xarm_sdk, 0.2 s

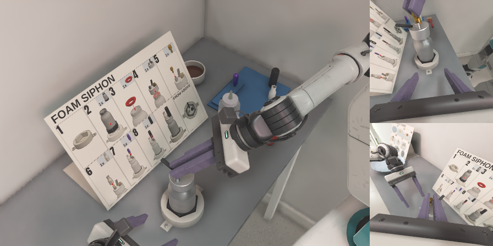R 438 89 210, 43 63 -65, 82 -57 -1, 11. L 403 178 64, 16 -71 -69, -98 -22 0, 86. Base. Camera 77 333 909, 51 -37 -78, -60 -80 -1
right.set_servo_cartesian([438.0, 88.9, 210.0, -178.9, -49.5, 54.4])
right.set_gripper_position(71)
left.set_servo_cartesian([402.7, 178.0, 63.9, 179.8, -46.3, -77.1])
left.set_gripper_position(568)
base.move(0.0, 0.0, 0.0)

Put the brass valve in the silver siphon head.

right.set_servo_cartesian([438.1, 88.9, 203.1, -179.1, -49.5, 54.6])
right.set_gripper_position(0)
